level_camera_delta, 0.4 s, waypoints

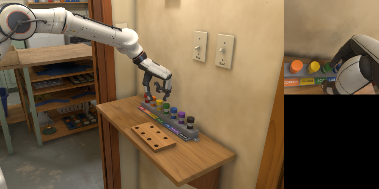R 68 410 998, 0 100 -1, 100 0 4, 25, tips 21 35 176, 21 99 178, 9 62 106, -14 57 94, -30 55 85. Camera 528, 0 37 93, 100 1 0

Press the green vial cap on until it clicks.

R507519491500500500501t500500500i500499500m500500500r500500498l500500500
